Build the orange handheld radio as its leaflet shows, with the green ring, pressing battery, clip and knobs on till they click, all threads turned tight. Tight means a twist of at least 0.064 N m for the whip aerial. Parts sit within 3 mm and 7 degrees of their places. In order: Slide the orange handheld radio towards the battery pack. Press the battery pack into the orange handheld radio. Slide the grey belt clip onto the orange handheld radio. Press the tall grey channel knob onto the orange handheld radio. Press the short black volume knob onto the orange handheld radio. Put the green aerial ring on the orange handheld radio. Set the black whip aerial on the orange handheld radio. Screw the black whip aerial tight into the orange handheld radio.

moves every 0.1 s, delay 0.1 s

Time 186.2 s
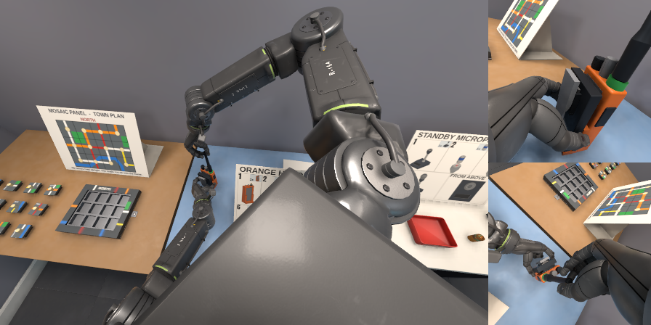C557 R465623338537593498408538506009t512529605i520550605m505550605r492533556l482533550e538543348 L460673336536556575590500457051t514492604i521428605m507428606r491464547l482465542e443618229 E455557

Ri500494500m500499500
Rt500503499i500495500m500498499
Rt501510497i499498499m500496498r500500499
Rt501515495i499497497m499494497r500500498l500500498
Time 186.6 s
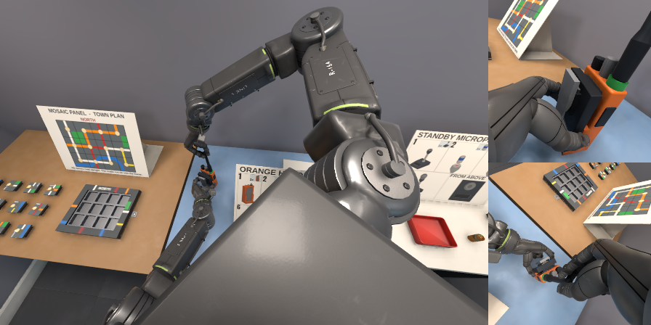C557 R465623338537593498407537506006t512528605i520544606m506549606r492533556l482533550e538543348 L460673336536556575590500457051t514492604i521428605m507428606r491464547l482465542e443618229 E455557

Rt501513496i499498498r500500497
hold
Rm500493497r500500498l501500498
Rr500500498
hold
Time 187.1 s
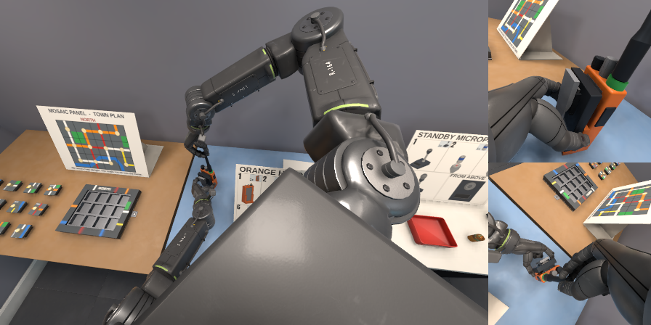C557 R465623338537593498407537506003t513531605i520544605m505549606r492533552l483533547e538543348 L460673336535556575590500457051t514492604i521428605m507428606r491464547l482465542e443618229 E455557

Rt500511497r500500498l500500498
R499500499500501500500
R500500499500509500500r500500498l500500498
R500500500500521500500 Lt501463490m498518496
R500500501500538499500t500513496i499497499m500492497r499501498l500501499
R501500502499554499500t500514495m500492496
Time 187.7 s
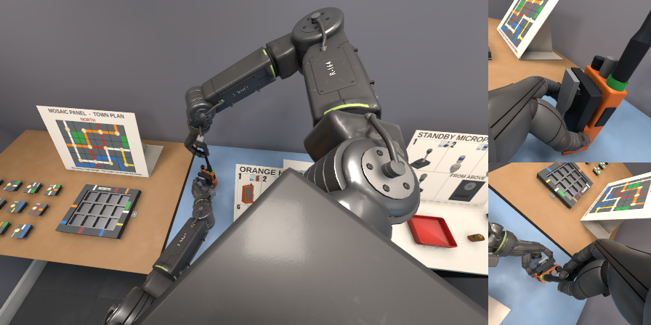C557 R465623338536593494408537516004t513531605i520544605m505549606r492533549l483533544e538543348 L460673336535556575590500457051t514492604i521428605m506428606r491464547l482465542e443618229 E455557

R501500502500565500500t500515495i499496499m500491496
R502501501500569500500i499496498r500501499l500501499e494502501
R503501500500570500500
R503501500500570499500r500501499
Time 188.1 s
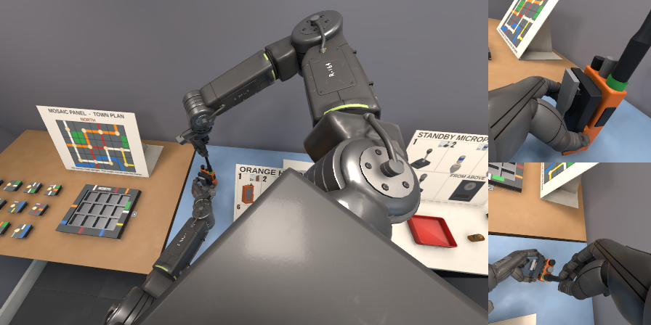C557 R465624338519593468451537579003t512531605i520544605m505550606r492534548l482534543e537544348 L460673336535556575590501457051t514492604i521428605m506428606r491464547l482465542e443618229 E455557

R503501499500570499500e481495500
R503501498500570499500e474485498
R504501497500570499500t502515494m499491496r500501500e471477496
R504500497499571499500e475483496
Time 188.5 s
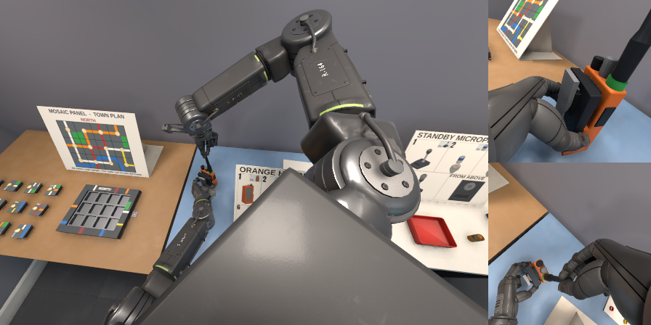C557 R466624338492593463518537591003t512531605i520544604m505550606r492535547l482535543e532543348 L460673336535556575590501457051t514492604i521428605m506428606r491464547l482465542e443618229 E455557

R503500496499571500500e478486496
R502500496500571500500e483491497
R502500495500570500500t501513496i498494498e487497498
R501500495500570499500e494503500
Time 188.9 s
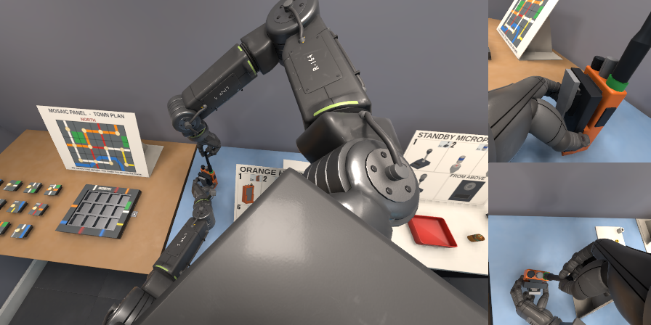C557 R466624338466593482582538544002t513533604i520545605m504549605r492536547l482535543e524537347 L460673336536556575590501457051t514492604i521428605m506428605r491464547l482465542e444618229 E455557

R500500495499570500500e496505500
R500500495499570500500
R499500496500570500500
R498500496500570500500
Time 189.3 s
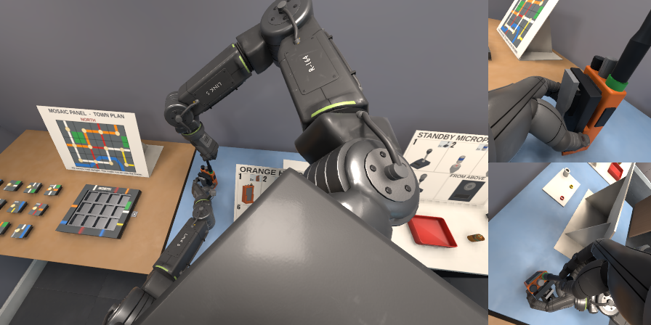C557 R466624337465593514586538465002t512533605i520545605m504548605r492536547l482535543e522538347 L460673336535556575590501457051t514492604i521428605m506428605r491464547l482465542e443619229 E455557

R497501497500570500500
R497501497500570501500
R497500498500570501500e518510503
R497500499500570501500
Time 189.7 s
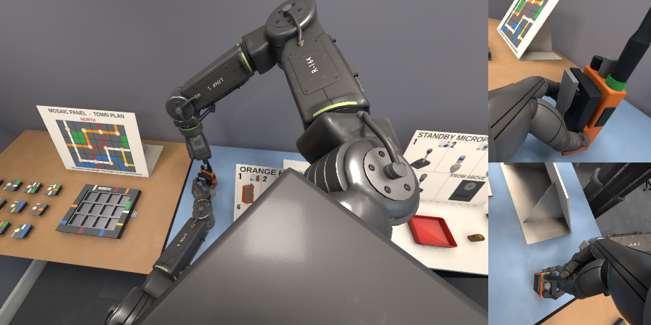C557 R466624337489593536529537412001t512532605i519545605m504548605r492536547l482535543e525539347 L460673336535556575590501457051t514492604i521428605m506428605r491464547l482465542e443619229 E455557

R497501500500570501500
R496501501500570501500e517505501
R497501501500561500500e516506501
R497500501500549500500
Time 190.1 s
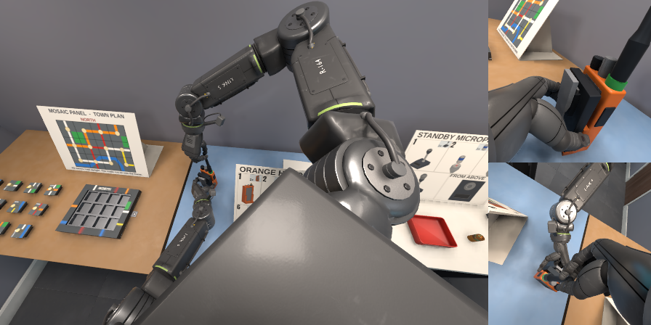C557 R466624337520593532451537421001t509532604i519543604m504550605r492536547l482535543e531541348 L460673336535556575590501457051t514492604i521428605m506428605r491464547l482465542e443618229 E455557

R498500501501532500500
hold
Rt506511496i500499499m501491497
Rt507513495
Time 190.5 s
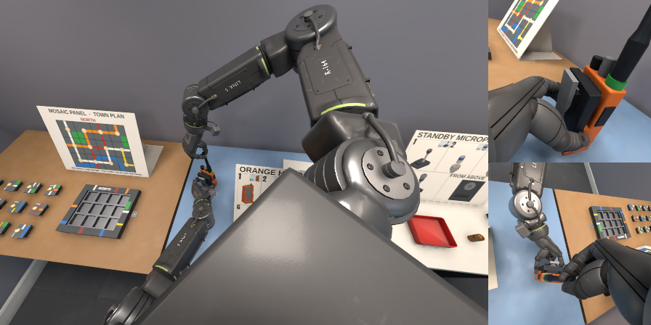C557 R465624337532593519421537451000t507533604i519542604m504550606r492536547l482535543e534542348 L460673336535556575590501457051t514492604i521428605m505428605r491464547l482465542e443618229 E455557

Rm500490496 Lt499463490
Rt506512496i499498499
Rt505508497i499500500m500492497r500500501l500500501
Rt505497500i500508501m500500498r500498502l500500502
Rt505488501i500515501m500507499r500499504l501498505
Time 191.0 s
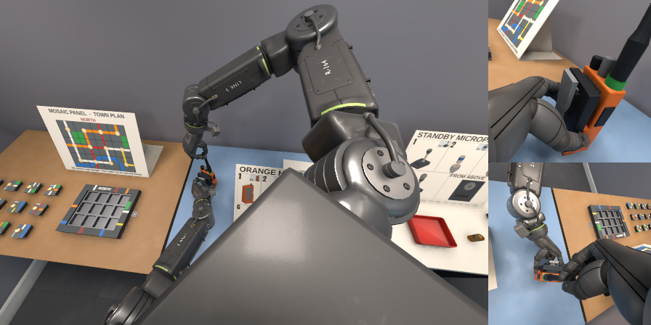C557 R465624337532593519421537452000t508534603i520543604m505551606r492536548l482535543e535542348 L460673336535556575590500457051t514492604i521428605m505428605r491464547l482465542e443618229 E455557

Rt504485501i501516501m501508499r500499507l500499504
Rt501488501i501517502m501507500
Ri500508501l500500501
Rt500498500i500501500m500501500l500500501
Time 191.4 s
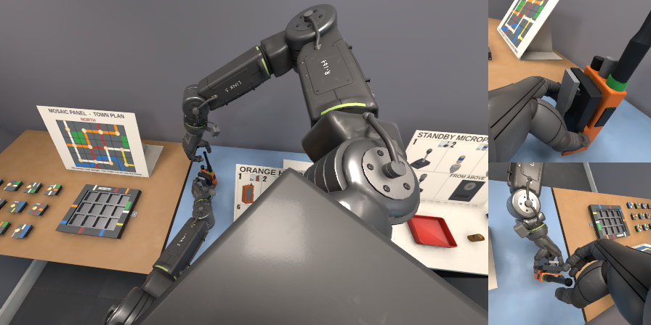C557 R465624337532593519421538452027t512520604i520560605m505559605r492534555l482534548e535542348 L460673336535556575590500457051t514492604i521428605m505428605r491464547l482465542e443618229 E455557

Rl500500501
Rm500499500l500500501
Rl500500501
R500500500494503501500
R500500502486506501500
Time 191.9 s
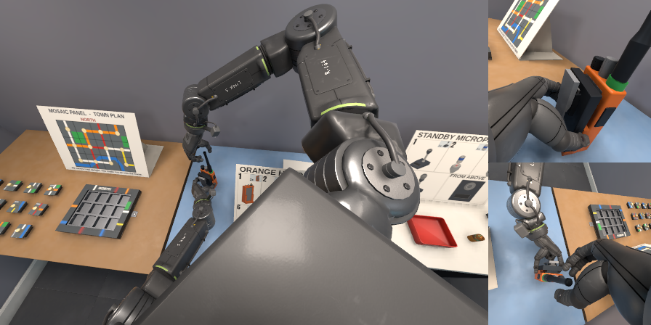C557 R465624337532593519421537452028t513519604i520559605m505559605r492534555l482533549e535542348 L460673336535556575590500457051t514492604i521428605m505428605r491464547l482465542e443618229 E455557

R500500503480508501500l501499501
R500500504478510502500
R500501503478511502500
R501502503477512503500
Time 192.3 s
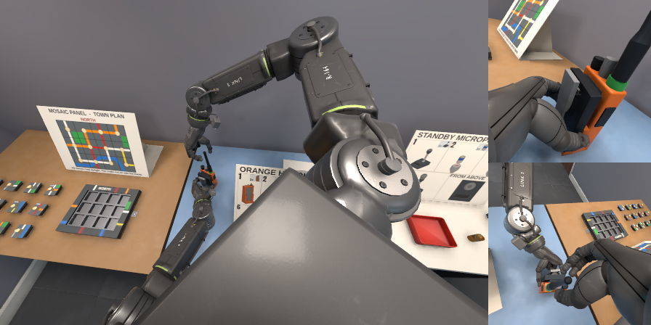C557 R465624338531595493415525453027t513519604i520559605m505559605r492534555l482533550e537546348 L460673336535556575590500457051t514492604i521428605m505428605r491464547l482465542e443618229 E455557

R501502503477512503500
R501502503478513504500
R501502503478514504500
R502502503479514504500
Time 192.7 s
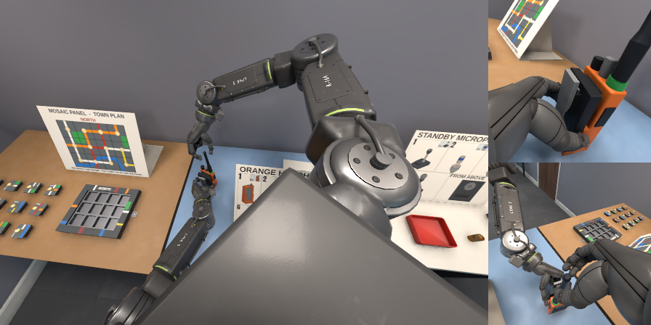C557 R466625338524590463408509462027t513519604i520559605m505559605r492534555l482532550e540553348 L460673336535556575590500457051t514492604i521428605m505428605r491464547l482465542e443618229 E455557

R501509502484511503500
R501518500491506502500
R500528499
R500534499
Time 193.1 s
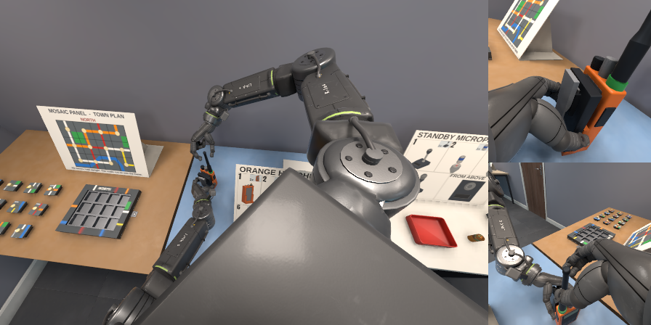C557 R466629338516582445404500472027t513519604i520559605m505559605r492534555l482532550e542559347 L460673336535556575590500457051t514492604i521428605m505428605r491464547l482465542e443619229 E455557

R499536499
R500535499
R500528499
R500521499
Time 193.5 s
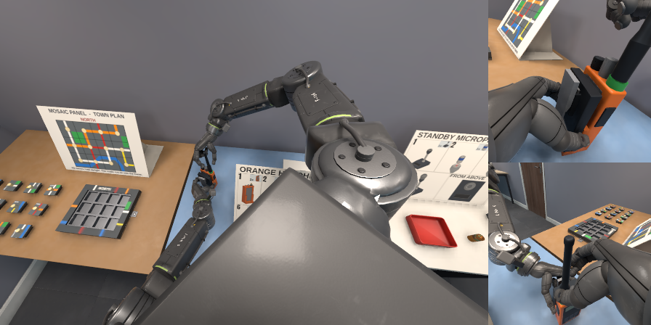C557 R466642338516582444404500472027t513519604i520559605m505559605r492534555l482532550e537568346 L460673336535556575590500457051t514492604i521428605m505428605r491464547l482465542e443619229 E455557

R500512499
hold
hold
hold
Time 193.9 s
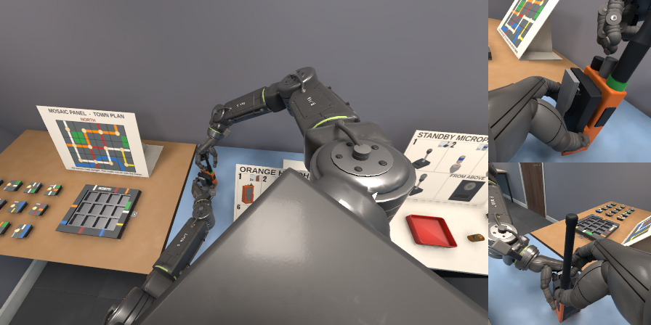C557 R466645338516582445404500472027t513519604i520559605m505559605r492534555l482532550e536570346 L460673336535556575590500457051t514492604i521428605m505428605r491464547l482465542e443619229 E455557

Rt500503500i500497500m500497500
Rt500504500i500496500m500496500
Rt500504500i500496500m500496500
Rt500504500i500496500m500496500
Rt500504500i500496500m500496500 Lt498463490m500517497
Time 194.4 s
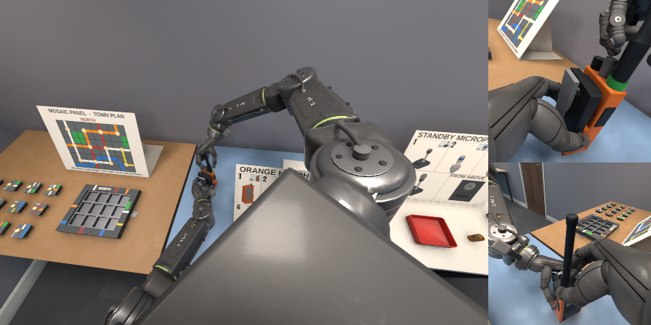C557 R466645338516582445404500472020t513523604i520555605m505555605r492534555l482532550e536569346 L460673336535556575590500457051t514492604i521428605m505428605r491464547l482465542e443619229 E455557

Ri500496500m500496500
Rt500504500i500496500m500496500
Rt500502500i500496500m500496500
Rt500499500i500496500m500501500
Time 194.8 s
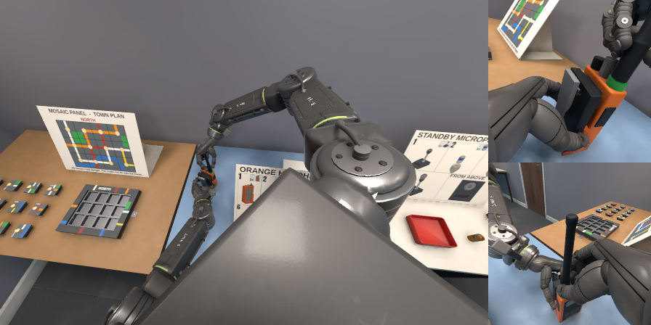C557 R466645338516582445404500472012t513526605i521550605m506551606r492534555l482532550e536569346 L460673336535556575590500457051t513492604i521428605m506428605r491464547l482465542e443619229 E455557

Rt500501500i499498500m500499500
R500500499t501510497i499497499m500495498r500500499l500500499
Rt502517495i498494498m499492497r500500497l500500498
Rt501516495
Ri499493497m499492496l501500498
Rr500500498l501501498
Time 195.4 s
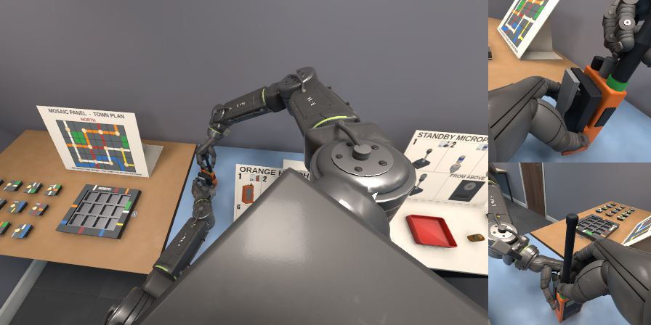C557 R466645338516582445404500472010t513528604i520549605m505551605r492534553l482532548e536570346 L460673336535556575590500457051t513492604i521428605m506428606r491464547l482465542e443618229 E455557

Rt501515495m500492497r500500498
Rr500500498l500500498
Rt501516494r500500498l500500498
R500500500500502500500r500500498
R500500500500507500500t501517494m500491496r500500498l500500498
R501500500500514500500i498493497r500501498l500501499
R502499499500523500500t501518493i498492497l500501499
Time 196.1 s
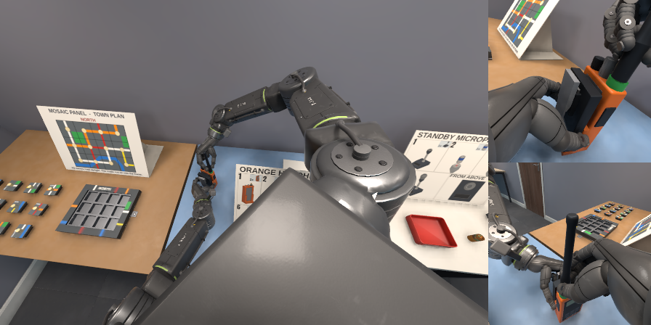C557 R466646338514582445403500475009t513528604i520549605m505550605r492534549l482533544e537569346 L460673336535556575590500457051t513492604i521428605m506428606r491464547l482465542e443618229 E455557

R502499499500529500500t502519493m499490496
R503500499500533500500t503520492i498491497m499489495r499501499l500501499
R503500499500534500500
R502500499500534500500m499488494
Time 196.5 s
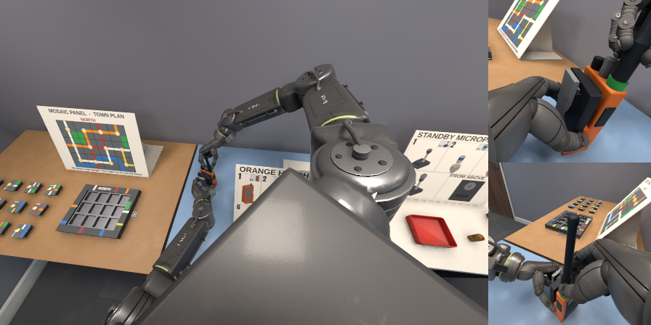C557 R466645338496582443400500507009t511528604i520548605m506551606r492535548l482534543e547567345 L460673336535556575590500457051t513492604i521428605m506428606r491464547l482465542e443618229 E455557

R502500499500534500500
R502500498500533500500
R502500498500532501500t507519493m498487493r500501500
R502500499500527501500e504493500
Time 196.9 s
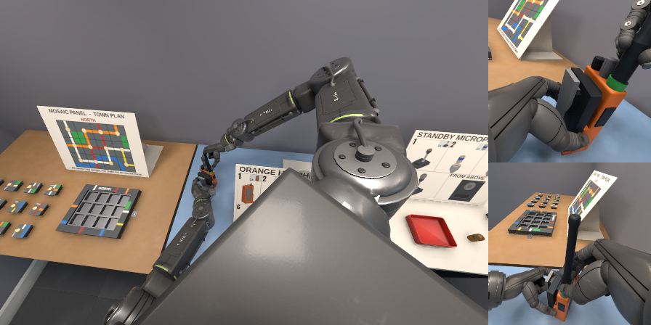C557 R466645338474582450412500547008t509529603i520548605m506552606r491535547l482535543e555563345 L459673336535556575590500457051t513492604i521428605m506428606r491464547l482465542e443618229 E455557

R502500499500520500500t510518494m499486493
R501501500500512499500
hold
hold
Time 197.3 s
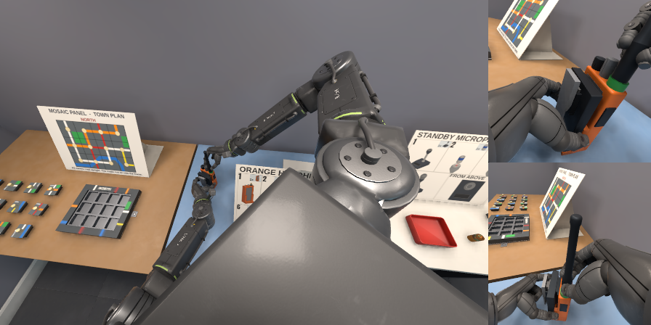C557 R466645338461582459427500569007t508530603i520548605m506553606r491536547l482535543e555560345 L460673336536556575590500457051t513492604i521428605m506428606r491464547l482465542e443618229 E455557

R500500500t512517493m498485492
hold
Rt508512497i498494498m499490496
Rt502503499i500498499m501497499 Lt500463490m499518496
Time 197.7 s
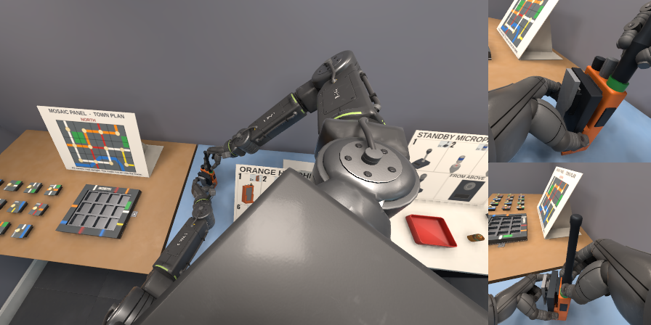C557 R466645338460582459428500569007t508530603i520548605m504552606r491536547l482535543e555560345 L460673336536556575590500457051t513492604i521428605m506428606r491464547l482465542e443618229 E455557

Rt499499500i500501500m502501501
Rt500499500m501502500
Rt500498500i499501500m501502500
Rt500498500i499502500m501503500
Rt501494500i500507499m500505499r500500501l500500501
Rt503494501i500508499m500503499r500500503l501498502
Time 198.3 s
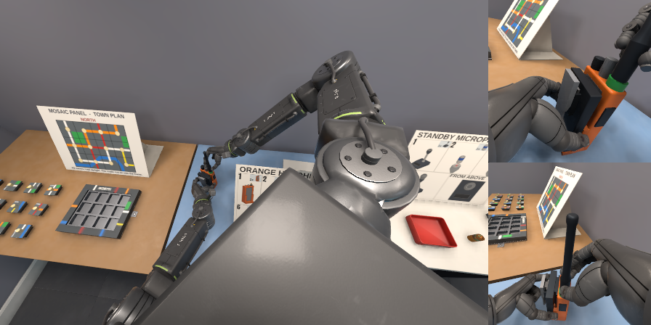C557 R466646338460582459428500570015t508526603i520552606m506556606r491536547l482535543e555560344 L460673336536556575590500457051t513492604i521428605m506428606r491464547l482465542e443618229 E455557

Ri500506500r500499504l500498504
Rt503498501i500502500r500498506l500499503
R499500499500497500500
R499500499500491500500m499500500r500499503l500500501
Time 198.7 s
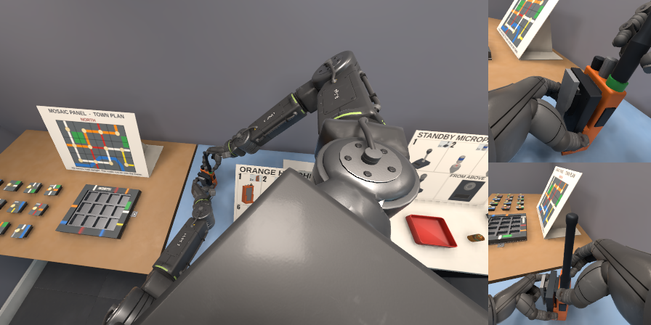C557 R466646338460582459428500570025t511521604i520558605m506558605r492534553l482533547e556560344 L460673336536556575590500457051t513492604i521428605m506428606r491464547l482465542e443618229 E455557

R498499500500482500500t501500500l500500501
R498499500500472500500r500500501l500500501
R497499501500464500500l501500501e488508502
R497500501500460500500l501500501
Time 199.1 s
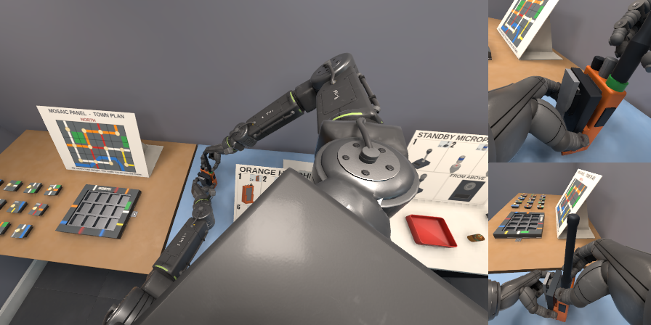C557 R466646338472582451413500550025t512521605i520558605m505558605r492534555l481533548e555561344 L460673336536556575590500457051t513492604i521428605m506428606r491464547l482465542e443618229 E455557

R497499501500461500500l500500501
R497499500499467500500l500500502
R498498499499475500500
R499498499500486500500
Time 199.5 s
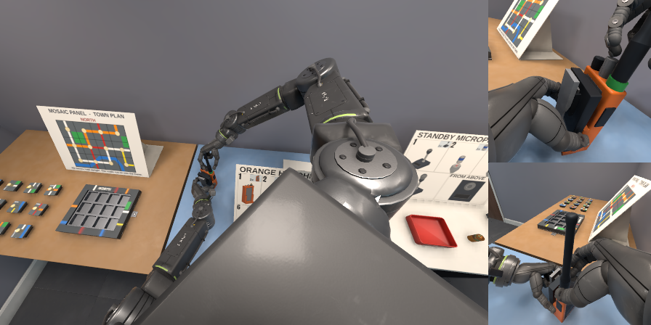C557 R466646338496582443400500507025t512521605i520558605m505558605r492534555l482533549e547565346 L460673336536556575590500457051t513492604i521428605m506428606r491464547l482465542e443618229 E455557

hold
R500500499
hold
hold
hold
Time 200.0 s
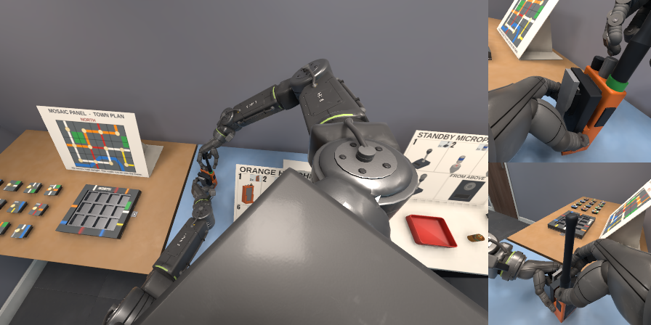C557 R466646338501582443400500498025t512521605i520558605m505558605r492534555l482533550e543565346 L460673336536556575590500457051t513492604i521428605m506428606r491464547l482465542e443618229 E455557

Rt500501500m500499500
Rt500505500i500496500m500495500
hold
R500499499t500505500i500496500m500495500
Rt500504500i500496500m500495500
Rt500504500i500496500m500495500
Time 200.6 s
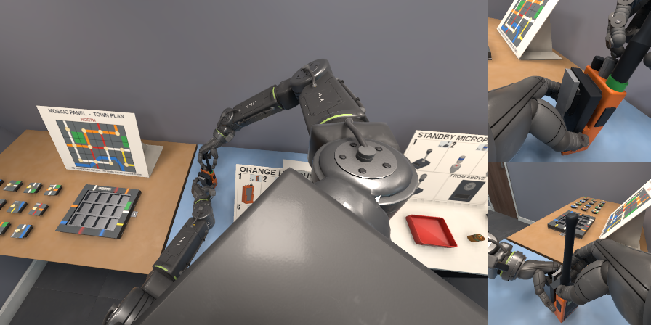C557 R466646338501582443400500499016t513525605i520554605m505553605r492534555l482533550e543565346 L460673336536556575590500457051t513492604i521428605m506428606r491464547l482465542e443618229 E455557

Rt500499500i499496501m500499500
Ri499496500
Ri500495500 Lt501463490
Rt500504499i500498499m500498499
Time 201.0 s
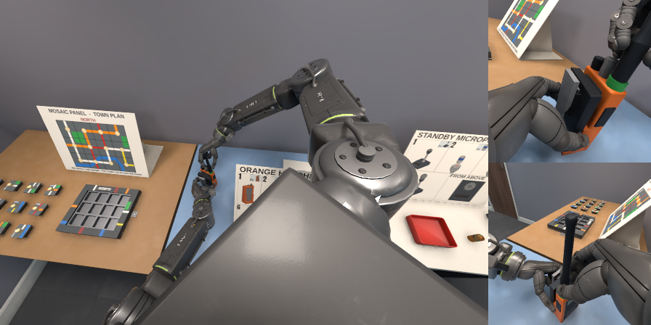C557 R466645338501582443400500499013t512525605i520550606m505552606r492534555l482533550e543565346 L460673336536556575590500457051t513492604i521428605m506428606r491464547l482465542e443618229 E455557

Rt501512497i499495498m500494498r500500499l500500499
Rt502517495i498493497m500492497r500500497l501500498
Ri498492497
Rl501500498
Rm500492496r500500498l500500498
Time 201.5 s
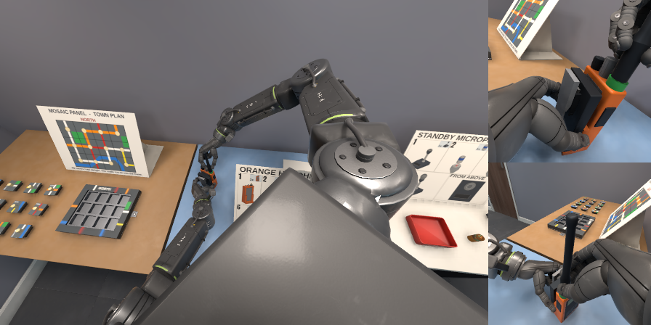C557 R466646338501582443400500498010t513528604i520549605m505550605r492534553l482533548e543565346 L460673336536556575590500457051t514492604i521428605m506428606r491464547l482465542e443618229 E455557

Rt501514495r500500498
Rr500500498l500500498
hold
Rr500500498l500501498
R500499499500504500500
R501499499500509500500
R502499499500517500500r500501498l500501498
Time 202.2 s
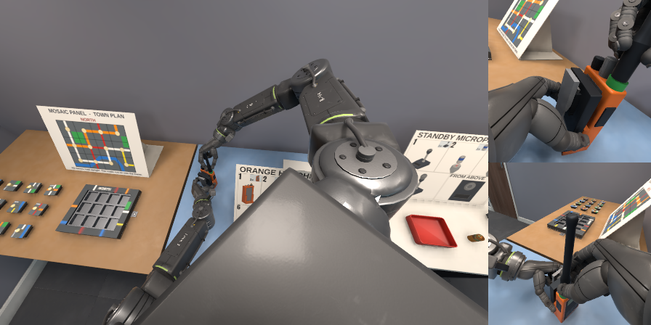C557 R466646338500582443400500500009t512527604i520549605m506550605r492534549l482534544e544565346 L460673336536556575590500457051t514492604i521428605m506428606r491464547l482465542e443618229 E455557

R502500499500524500500
R503500499500529500500
R503499498500531500500
R503499498500532500500t504515495m499491496r500501500
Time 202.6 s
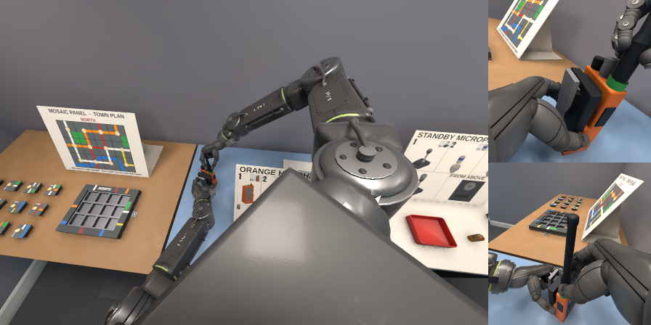C557 R466646338486582445403500526009t511528604i520548605m506551605r492535547l482535543e550564345 L460673336535556575590500457051t514492604i521428605m506428606r491464547l482465542e443618229 E455557

R502500498500532500500t506516495i499492497m498489495
R502500498500528500500t507516495m498487494
R501500499500522500500t508513496i499494498m499488495r499501499
R501500499500514500500t509515495i498493497m500487494e507505497
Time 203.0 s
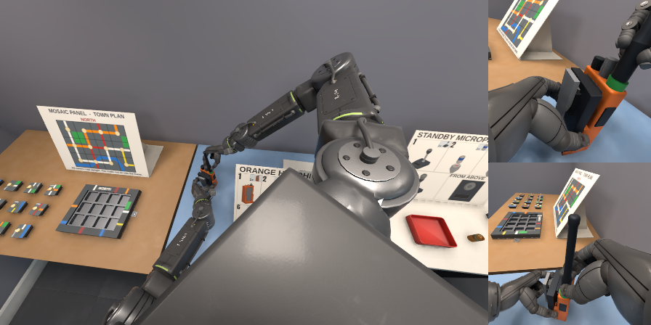C557 R466645338465582455422500562008t508529603i521547605m505552606r492536547l482535543e555561344 L460673336536556575590500457051t514492604i521428605m506428606r491464547l482465542e443618229 E455557

Rt510517494i498492497m499486493
Rt510519493m499485492
hold
Rt511518493
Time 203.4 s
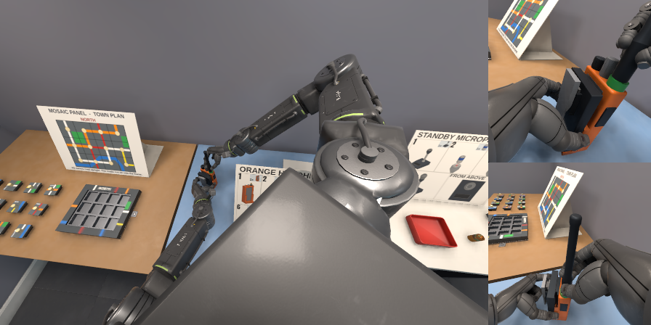C557 R466645338461582458428500569007t508530603i521547605m505552606r491536547l482535542e557562344 L460673336536556575590500457051t514492604i521428605m506428606r491464547l482465542e443618229 E455557

Rt510516494m498486493
Rt504507498i498496498m498493497
Rt499500500i499500500m499500500
Rt500499500i500501500m500501500
R500500499500501500500t500498500i500502500m501501500
Rt501498500i500502500m501502500
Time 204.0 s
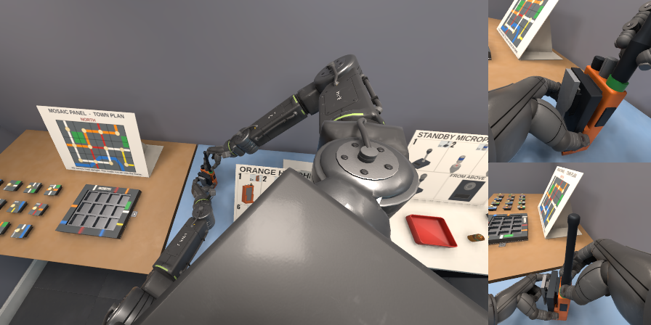C557 R466645338461582458428500569011t508528604i521549606m506554606r491536547l482535542e557562344 L460673336536556575590500457051t514492604i521428605m506428606r491464547l482465542e443618229 E455557

Rt500497500i500503500m500504500
Rt502490500i501512499m499508499r500499503l500499503
Rt503491501i499512499
Ri499508500m499504499r500498506l501498505
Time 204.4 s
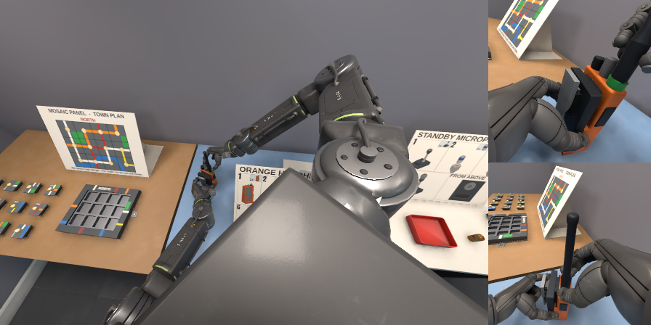C557 R466646338461582459428500569028t510520604i521559605m506561606r491535549l481534545e557562344 L460673336535556575590500457051t514492604i521428605m506428606r491464547l482465542e443618229 E455557

Rt502498501r500499503l501499502
Rl500500501
Rt501500500r500500502l500500501
hold
R500499500
R506492506r500500502l501500501
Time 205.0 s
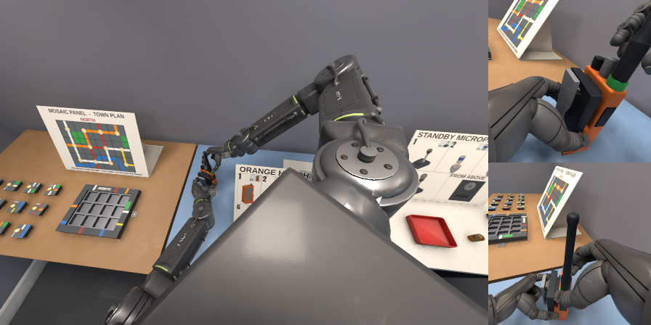C557 R466645338461582459428500569032t512517605i520562605m505562605r491534554l482533548e557562344 L460673336535556575590500457051t514492604i521428605m506428606r491464547l482465542e443618229 E455557

R515484516l501500501
R522478523l500500501
R524476524l500500501
R518482517
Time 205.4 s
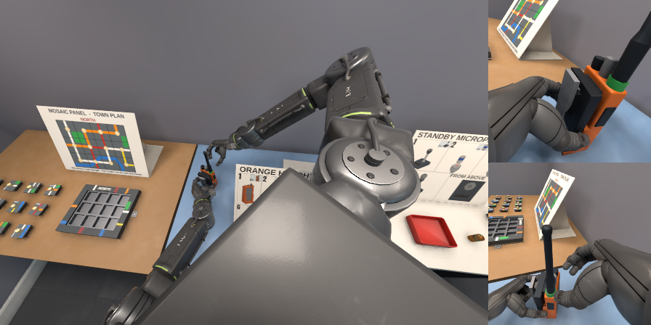C557 R472640344460582459428500570032t512517605i520562605m505562605r491534555l482533549e562558343 L460673336535556575590500457051t514492604i521428605m506428605r491464547l482465542e443618229 E455557

hold
R502497502500500500500
hold
hold
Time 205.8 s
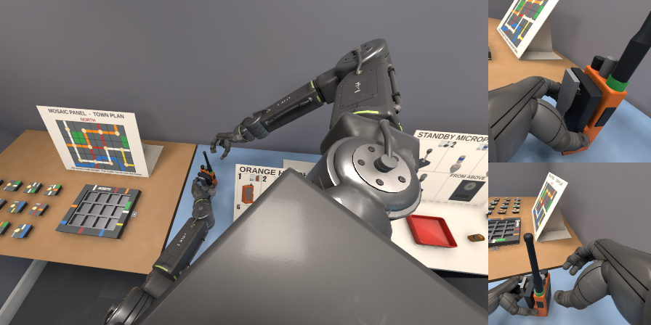C557 R475637347460582459428500570032t512517605i520562605m505562605r491534555l482533550e565553341 L460673336536556575590500457051t514492604i521428605m506428605r491464547l482465542e443618229 E455557

L500500498t500467492i498518498m499516497
L500499498t499484498i499508500m499507499e495497503
Lt500501500i500499500m501500500
L500499498m500499500
Lt500501500i500499500m500499500
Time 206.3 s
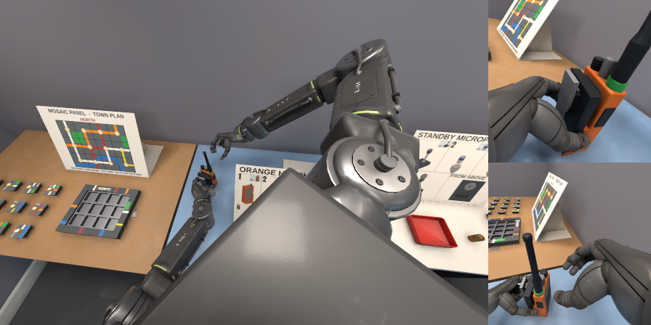C557 R475637347460582459428500570032t512517605i520562605m505562605r491534555l482533550e565553341 L460673335535556575590500457054t514493604i521427605m506427606r491464547l482465542e442618229 E455557

L500498496t500501500i500498500m500498500
L495494487t500503500i500496500m500496500
L489490475t500509500i499491500m500491500r500501503l500501503
L485487466t499513500i499488499m500487500
